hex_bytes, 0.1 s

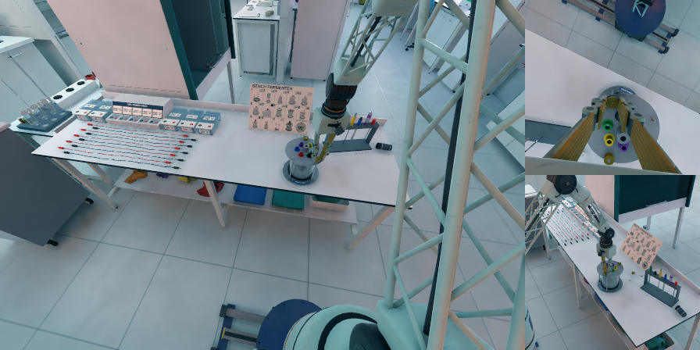R 272 657 655, 0 100 0, -99 0 -14, 29. Base. Camera 866, 0 78 63, 100 0 0

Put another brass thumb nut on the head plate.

8008007FB8007FA713F03800800800
